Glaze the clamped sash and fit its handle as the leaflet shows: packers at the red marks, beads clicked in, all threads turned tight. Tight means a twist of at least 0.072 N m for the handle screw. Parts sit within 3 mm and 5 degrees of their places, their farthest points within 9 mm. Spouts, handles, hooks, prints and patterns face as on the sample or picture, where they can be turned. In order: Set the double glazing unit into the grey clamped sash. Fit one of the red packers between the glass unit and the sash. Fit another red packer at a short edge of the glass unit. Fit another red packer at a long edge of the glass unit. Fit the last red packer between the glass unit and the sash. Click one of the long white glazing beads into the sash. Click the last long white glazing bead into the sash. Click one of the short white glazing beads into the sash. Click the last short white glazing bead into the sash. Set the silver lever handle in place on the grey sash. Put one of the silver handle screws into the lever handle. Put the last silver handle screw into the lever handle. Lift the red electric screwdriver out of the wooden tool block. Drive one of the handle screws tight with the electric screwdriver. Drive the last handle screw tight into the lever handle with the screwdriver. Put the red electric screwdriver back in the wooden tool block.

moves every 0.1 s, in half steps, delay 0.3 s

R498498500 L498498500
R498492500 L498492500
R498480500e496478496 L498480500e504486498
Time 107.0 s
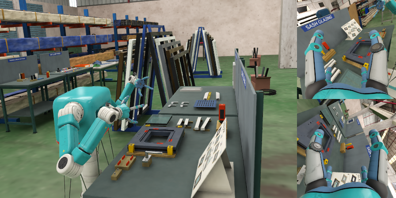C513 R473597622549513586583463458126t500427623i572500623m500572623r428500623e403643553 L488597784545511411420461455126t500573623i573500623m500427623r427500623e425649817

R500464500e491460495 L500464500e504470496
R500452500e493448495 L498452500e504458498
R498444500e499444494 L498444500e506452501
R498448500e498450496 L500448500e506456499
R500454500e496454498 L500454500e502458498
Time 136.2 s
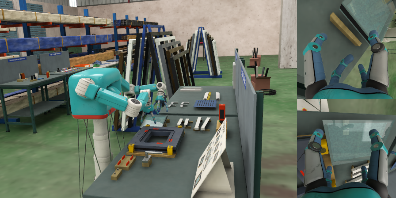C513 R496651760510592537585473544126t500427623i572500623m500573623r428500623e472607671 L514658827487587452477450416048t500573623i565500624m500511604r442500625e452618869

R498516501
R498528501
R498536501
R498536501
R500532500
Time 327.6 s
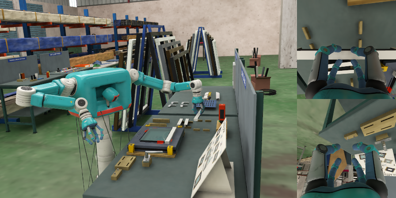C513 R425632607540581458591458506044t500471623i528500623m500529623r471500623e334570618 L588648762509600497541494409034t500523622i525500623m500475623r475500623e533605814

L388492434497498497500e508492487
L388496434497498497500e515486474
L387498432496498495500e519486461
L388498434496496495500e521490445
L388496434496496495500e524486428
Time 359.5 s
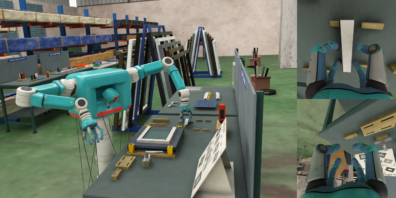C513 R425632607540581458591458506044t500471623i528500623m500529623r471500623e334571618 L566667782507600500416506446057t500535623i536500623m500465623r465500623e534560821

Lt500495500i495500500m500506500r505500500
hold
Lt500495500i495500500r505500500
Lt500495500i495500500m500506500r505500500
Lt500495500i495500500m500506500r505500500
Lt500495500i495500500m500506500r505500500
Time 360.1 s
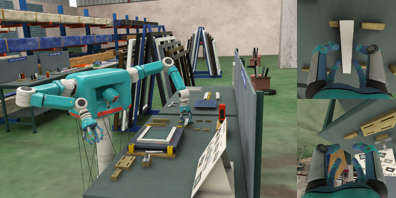C513 R425632607540581458591458506044t500471623i528500623m500529623r471500623e334571618 L566668782507600500416506446050t500532623i533500623m500468623r467500623e535560821

Lt500497500i495500500m500501500r505500500
Lt500499499i498500499m500503498r502500499
Lt500491497i486500495m500516494r514500495
Lt500482492i475500488m500528487r525500488
Lt500477489i469500483m500532482r531500483
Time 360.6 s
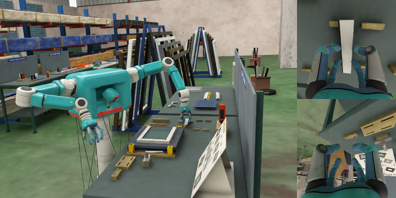C513 R425632607540581458591458506044t500471623i528500623m500529623r471500623e334571618 L566668782507600500416506446041t500527623i528500624m500473624r472500624e535560821

Li470500483
Lt500481490
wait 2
L498492501
L498484501
L498464501
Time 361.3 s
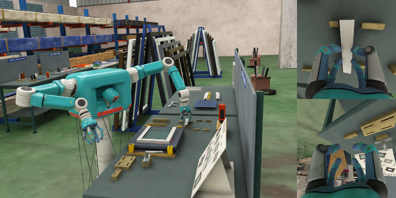C513 R425632607540581458591458506044t500471623i528500623m500529623r471500623e334571618 L566668782507600500416506446034t500523622i525500623m500476623r474500623e535560821

L495444497498504501500
L485426486499514503500
L473416473499526503500
L456422453496540501500
L440438435494554502500
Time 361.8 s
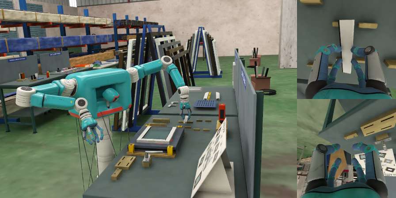C513 R425632607540581458591458506044t500471623i528500623m500529623r471500623e334571618 L565660782506600499415505448034t500523622i525500623m500476623r474500623e532558825

L428458422492566500500
L423474415489572499500
L420486412489574499500e522492457
L418494410489574497500e529496445
L417498408488576495500e531502438
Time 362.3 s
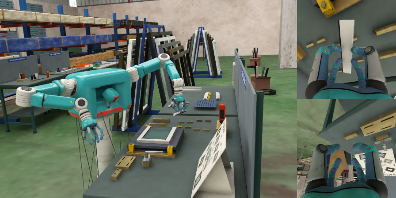C513 R425632607540581458591458506044t500471623i528500623m500529623r471500623e334571618 L551644765503600492400502492034t500523622i525500623m500476623r474500623e529553828

L418502412487574493500e531506432
L421502414485572492500e529508424
L424504417485568492500e526510423
L436512430487556493500e522516428
L452520448490542495500e516518438
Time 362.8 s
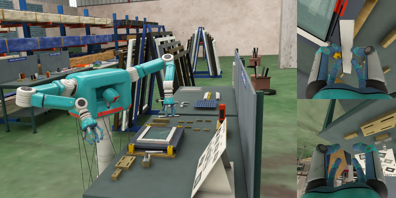C513 R425632607540581458591458506044t500471623i528500623m500529623r471500623e334571618 L529644740497598480419509558034t500523622i525500623m500476623r474500623e536553814

L472524471492526496500
L486526488495512497500
L495518497
L498510501500500500500
L501504502
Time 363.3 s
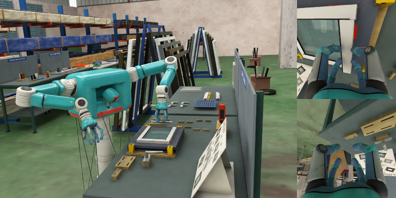C513 R425632607540581458591458506044t500471623i528500623m500529623r471500623e334571618 L516649725493596473449519584034t500523622i525500623m500476623r474500623e541557796

hold
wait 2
L498498501
L498500501
L500504500501500502500
L501506502501500504500
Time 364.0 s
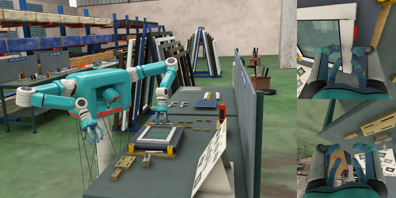C513 R425632607540581458591458506044t500471623i528500623m500529623r471500623e334571618 L516652725493596473449520584034t500523622i525500623m500476623r474500623e542559795

L501506502501500504500
L501504502
L502502499
L504500499
L502500499499500498500
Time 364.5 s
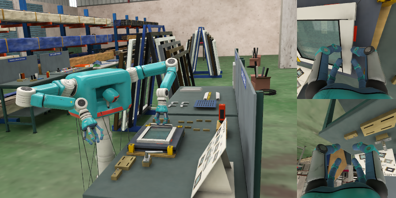C513 R425632607540581458591458506044t500471623i528500623m500529623r471500623e334571618 L516654725491596474449518584034t500523622i525500623m500476623r474500623e542560794

L500500500499500496500
L498504501498500494500
L498508501
L498508501
L498506501
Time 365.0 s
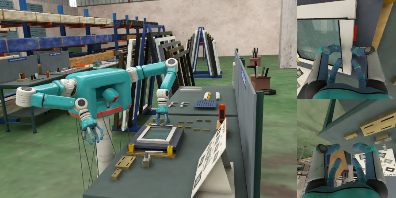C513 R425632607540581458591458506044t500471623i528500623m500529623r471500623e334571618 L517655725491596474449519584034t500523622i525500623m500476623r474500623e542561794

L498504501
L498504501
L497502499
L497502499
L498502501
